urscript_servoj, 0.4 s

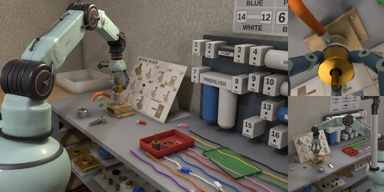R joints -30 48 61 -4 64 8, 546 319 143, 0 0 -100, 92 39 0, 44, tips 0 -30 146, 26 15 146, -26 16 146. Torso joints 270. Base. Camera -345 -907 547, 63 72 -29, 75 -66 -1
servoj([-0.5178, 0.8459, 1.0627, -0.0765, 1.1120, 0.1424])
rq_move(176)
set_thumb([0.000, -0.030, 0.146])
set_index([0.026, 0.015, 0.146])
set_middle([-0.026, 0.016, 0.146])
set_torso([0.270])
set_base([0.000, 0.000, 0.0000])

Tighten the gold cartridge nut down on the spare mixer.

servoj([-0.5144, 0.8388, 1.0742, -0.0692, 1.1011, 0.9717])
rq_move(203)
set_thumb([0.000, 0.001, 0.130])
set_index([-0.011, -0.006, 0.121])
set_middle([0.010, -0.009, 0.121])
set_base([0.000, 0.000, -0.0001])
